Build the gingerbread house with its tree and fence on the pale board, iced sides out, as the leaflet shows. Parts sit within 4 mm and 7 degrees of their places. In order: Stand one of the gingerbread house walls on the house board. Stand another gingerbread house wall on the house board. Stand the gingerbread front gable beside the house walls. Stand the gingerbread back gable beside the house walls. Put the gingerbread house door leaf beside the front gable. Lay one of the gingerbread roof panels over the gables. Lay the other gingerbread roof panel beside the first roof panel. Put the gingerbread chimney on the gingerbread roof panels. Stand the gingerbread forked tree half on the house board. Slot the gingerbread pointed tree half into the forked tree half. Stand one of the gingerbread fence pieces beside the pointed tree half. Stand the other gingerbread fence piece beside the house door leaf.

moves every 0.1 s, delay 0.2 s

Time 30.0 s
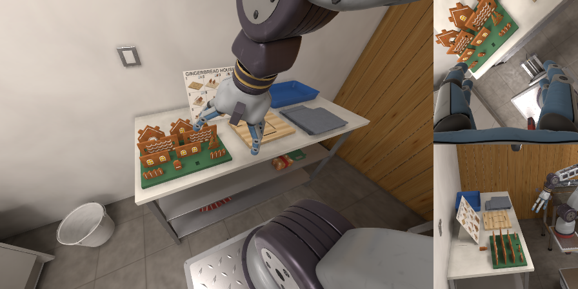C544 R510556314485593533592525471126t518426647i518574647m482574647r482426647e567482213

hold
B505500500
B519500500
B535500500
B547500500
B549500500
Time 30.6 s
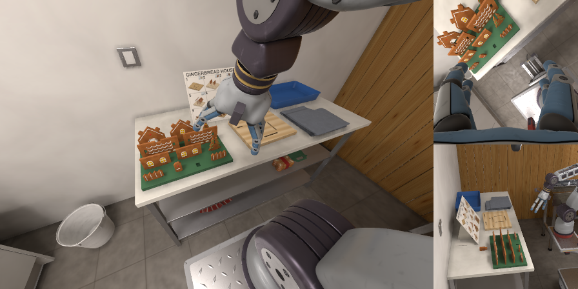C544 R510556314485593533592525471126t518426647i518574647m482574647r482426647e568482212

B540500499
B523500499
hold
hold
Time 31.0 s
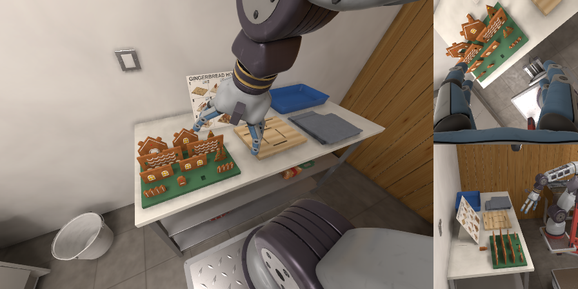C544 R510556314485593532592525471126t518426647i518574647m482574647r482426647e567482212

hold
hold
hold
hold
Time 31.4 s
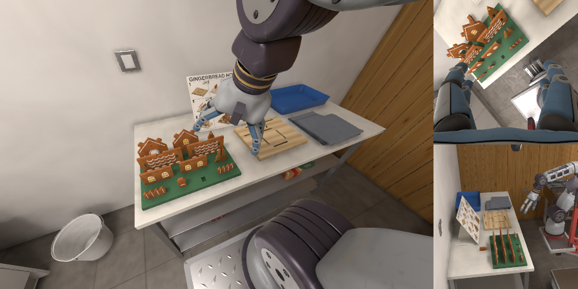C544 R510556314485593533592525471126t518426647i518574647m482574647r482426647e567482213

R493503504501495499500t500502500i500498500m500498500r500502500
R485506509502490498500t500505500i500495500m500495500r500505500
R479509512503485498500t500508500i500492500m500492500r500508500
R477510511504482498500t500510500i500490500m500490500r500510500
R477512511504480497500t500510500i500490500m500490500r500510500
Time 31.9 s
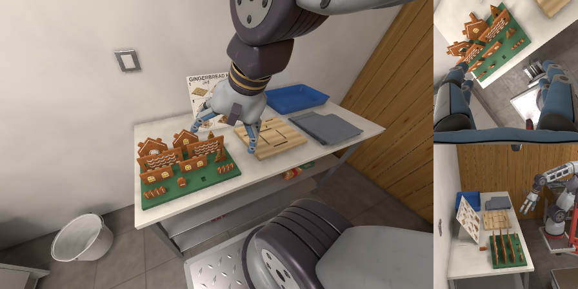C544 R507557316484593533594524477126t518429647i518571647m482571647r482429647e567480217

R477512510505480497500t500508500i500490500m500490500r500510500
R479512509505481498500t500506500i500489500m500489500r500511500
R480512508505481499500t500505500i500489500m500489500r500511500
R480512508505480499500t500506500i500489500m500489500r500511500
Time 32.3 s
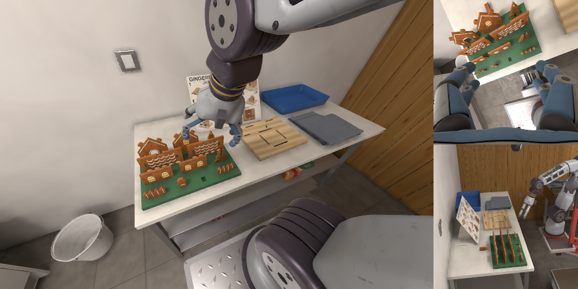C544 R498561321479592533598521504102t518441647i518559647m482559647r482441647e563475226

R481511507505480500500t500507500i500489500m500489500r500511500
R482511506505480500500t500508500i500489500m500489500r500511500
R482511506505481500500t500508500i500489500m500489500r500511500
R482512506505481500500t500508500i500489500m500489500r500511500
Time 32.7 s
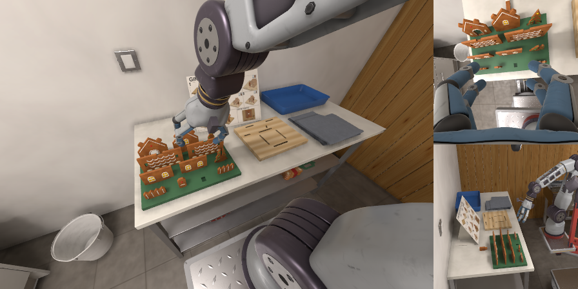C544 R490566324472590532593518532081t518449647i518545647m482545647r482455647e559472233

R483512506505481501500t500508500i500488500m500488500r500512500
R484511505505481501500t500509500i500488500m500488500r500512500
R484511505505481501500t500510500i500488500m500488500r500512500
R484511505505481502500t500510499i500494499m500494499r500506499
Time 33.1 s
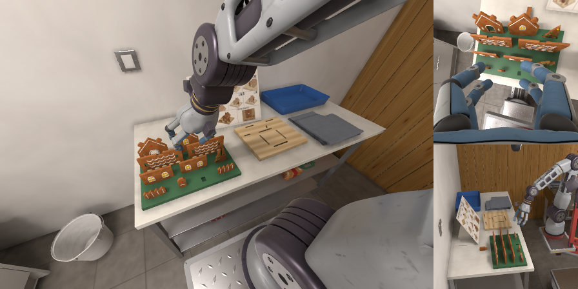C544 R482571326463588530581515556057t518459647i518532647m482532647r482468647e554470240

R485511505505482502500t500510499i500494499m500494499r500506499
R485510505505483502500t500511500i500496500m500496500r500504500
R485510504504483502500i500499500m500499500r500501500
R485511504504482503500t500507498i500487496m500487496r500513496
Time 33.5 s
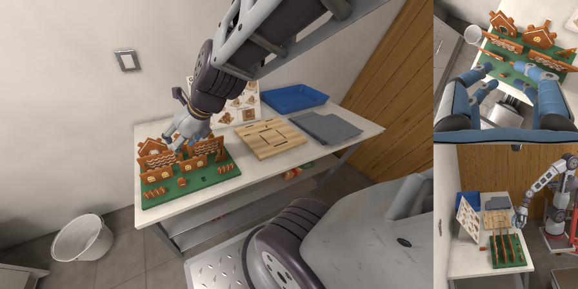C544 R476575328455586525564512576034t518471646i518521646m482521646r482479646e548468247

R485512504504481503500t500501500i500499500m500499500r500501500
R483513504504481503500t500502501
R482514504504480503500t500509497i500490496m500490496r500510496
R482514504504480504500t500501500i500502501m500502501r500498501
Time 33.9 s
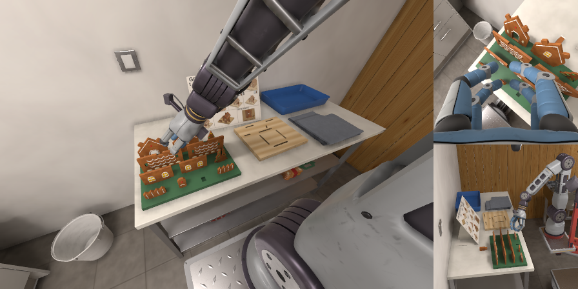C544 R469580330447583517543509590017t518481646i518513645m482513645r482487645e541467256

R482515504504480505500t500499500
R482515503503480505500t500496502
R482516503503480504500t500499501
R481517503502480505500
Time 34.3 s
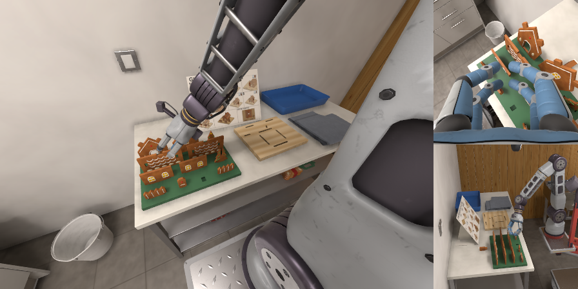C544 R462585331439579506517506598016t518483646i518515646m482515646r482485646e533468270

R480519502502480505500
R480521501501481505500
R480521498501481505500
R484521495501483505500
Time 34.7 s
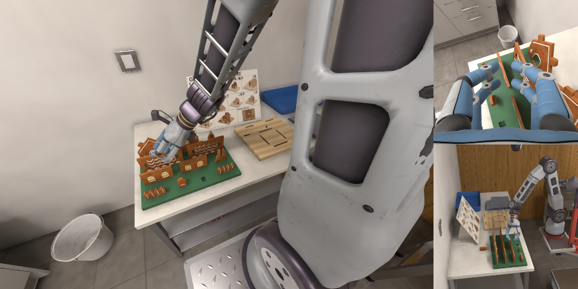C544 R454592332435575490489503599020t518482647i518518647m482518647r482482647e525471285

R489519492501486504500
R495512494500492502500
R498505497500497501500
hold
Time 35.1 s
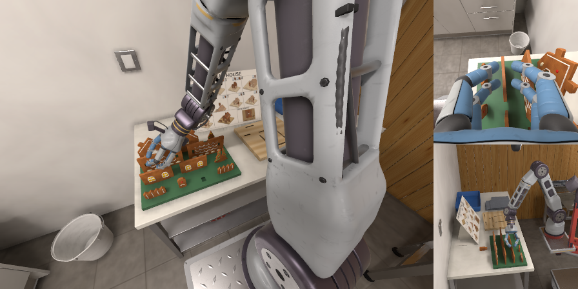C544 R448600330434571476466500594020t518482647i518518647m482518647r482482647e516477298

R500500500500500500500
hold
hold
R500504499
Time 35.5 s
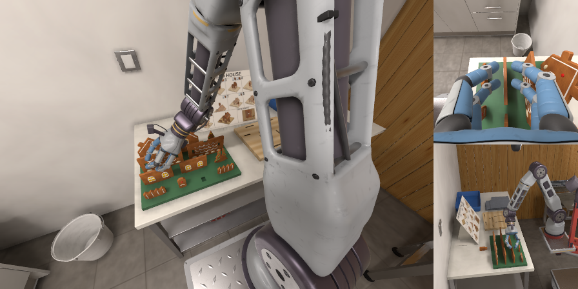C544 R447602329434571474463500593020t518482647i518518647m482518647r482482647e515478300

R499510499499500499500
R499516499
R499518500
R500519500
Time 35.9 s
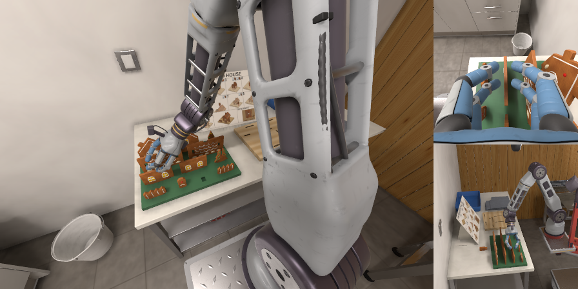C544 R447603328435571474463500593020t518482647i518518647m482518647r482482647e514479301

R500520500
R501520500
R500519500
R500515500
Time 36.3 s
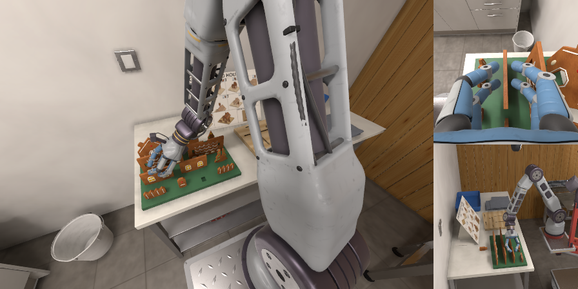C544 R447611328435571473463501593020t518482647i518518647m482518647r482482647e511483306

R500511499
hold
hold
hold
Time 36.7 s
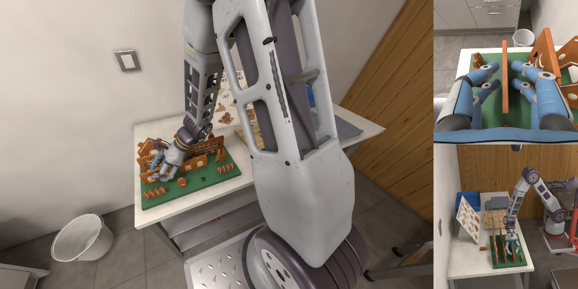C544 R447617328435571473463501593020t518482647i518518647m482518647r482482647e508486311

hold
Rt500502500i500498500m500498500r500502500
Rt500505500i500495500m500495500r500506500
Rt500505500i500494500m500494500
Rt500505500i500494500m500494500r500506500
Rt500505500i500494500m500494500r500506500
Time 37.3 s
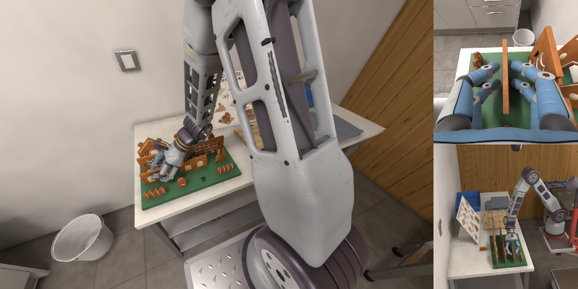C544 R447618328435571473463501593016t518484647i518516647m482516647r482484647e508486311

Rt500505500i500494500m500494500r500506500
Rt500501499i500498499m500498499r500502499
Rt500504497i500493496m500493496r500507496
Rt500507496i500488494m500488494r500512494
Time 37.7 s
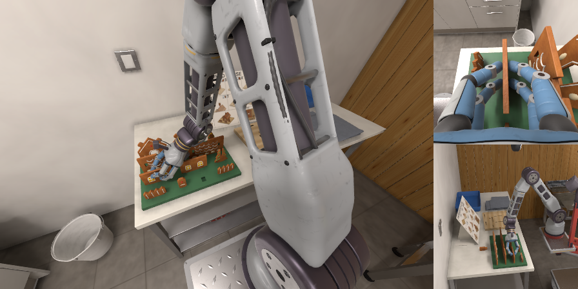C544 R447617328435571473463501593005t518489647i518511648m482511648r482490648e508486311

Rt500509496i500486494m500486493r500514493
Rr500514494
Ri500488494m500487494
hold
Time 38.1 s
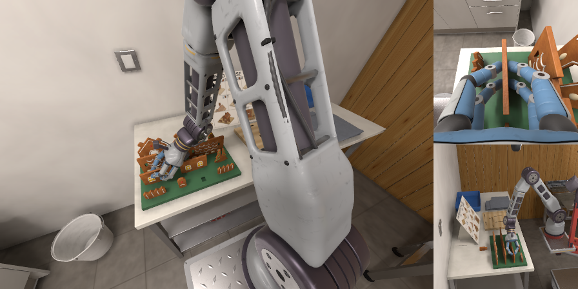C544 R447618328435571473463501593004t518490646i518509646m482510646r482490646e508486311

hold
R500494501
R501486500
R503479495502497501500
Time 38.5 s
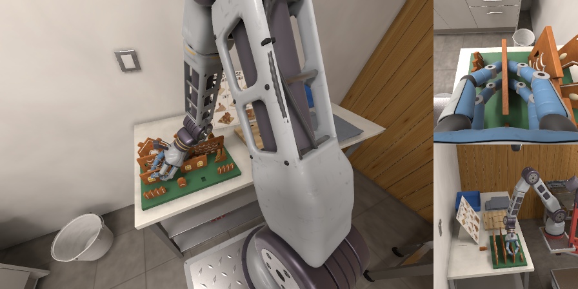C544 R447617328435571473463501593003t518490646i518509646m482510646r482490646e508486311

R507476490504495502500
R515473486505493502500
R524471486506492502500
R536473491506492502500
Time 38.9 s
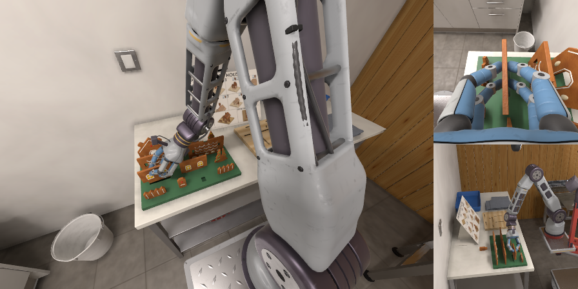C544 R449609326435571473459497591003t518490646i518509646m482510646r482490646e511482305

R545477499506493502500
R551482508507494501500
R553486514507494499500
R554490520507494498500
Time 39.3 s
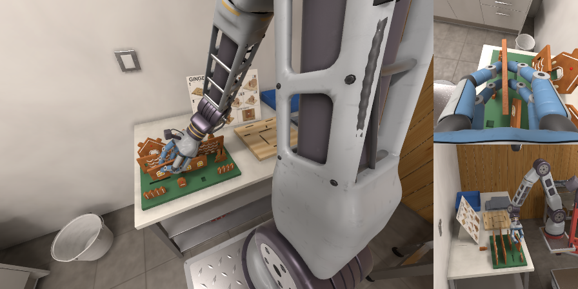C544 R464599323436571473450488586003t518490646i518509646m482510646r482490646e523474294

R553492524507492498500
R552493527507490497500
R551494528507488495500
R550495529508487494500
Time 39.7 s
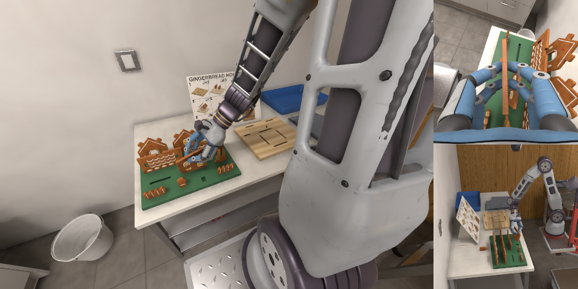C544 R485594331439575474442480579003t518490646i518509646m482510646r482490646e533472290

R549496530508485493500
R547496531507484493500
R545496531505483492500
R543497530504482491500
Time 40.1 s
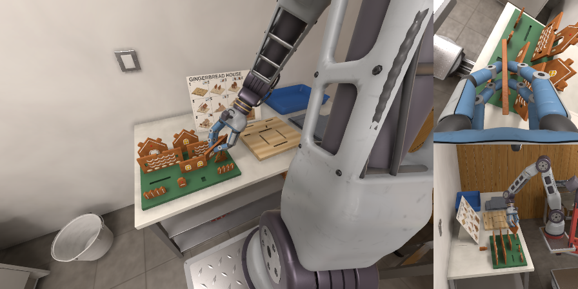C544 R506592342450582472427478564003t518490646i518509646m482510646r482491646e538473292

R541497530504482490500
R540498530503482490500
R539498530502482490500
R539499530501482489500
